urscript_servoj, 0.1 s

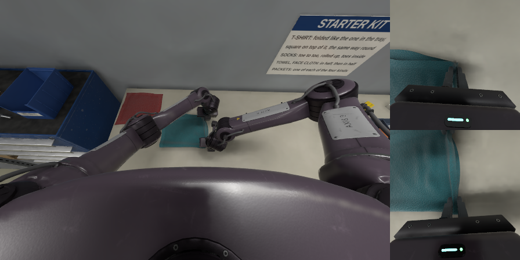R joints 76 28 -125 108 -38 -41 -23, 387 -69 19, 34 11 -93, 4 -99 -10, 11. L joints 49 -8 -63 42 -52 -60 -73, 558 -59 20, 27 10 -96, 4 -100 -9, 9. Torso joints 843. Base. Head 0 63. Camera 118 -2 714, 45 0 -89, 0 -100 0
servoj([1.3273, 0.4810, -2.1829, 1.8857, -0.6700, -0.7223, -0.4019]) # right
rq_move(230) # right
servoj([0.8624, -0.1361, -1.1018, 0.7383, -0.9138, -1.0466, -1.2734]) # left
rq_move(235) # left
set_torso([0.843])
set_base([0.000, 0.000, 0.0000])
set_head([-0.0010, 1.0998])

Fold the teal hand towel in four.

servoj([1.3274, 0.4759, -2.1741, 1.8832, -0.6912, -0.7162, -0.3903]) # right
rq_move(238) # right
servoj([0.8626, -0.1329, -1.0998, 0.7423, -0.9190, -1.0499, -1.2716]) # left
rq_move(242) # left
set_base([0.000, 0.000, -0.0002])
set_head([0.0007, 1.0994])
